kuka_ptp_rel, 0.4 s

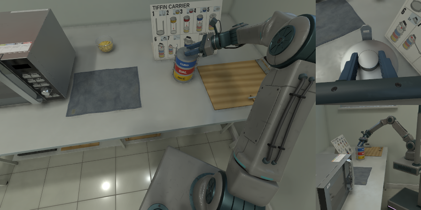R joints -4 41 13 85 57 64 65, 604 305 179, -11 83 -54, 99 13 0, 36. Torso joints 412. Base. Camera -14 180 649, 48 23 -85, 43 -90 0

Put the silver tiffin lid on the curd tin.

PTP_REL {A1 -0.06, A2 0.14, A3 -0.06, A4 -0.21, A5 -0.14, A6 0.21, A7 0.36}
GRIP(50.4)
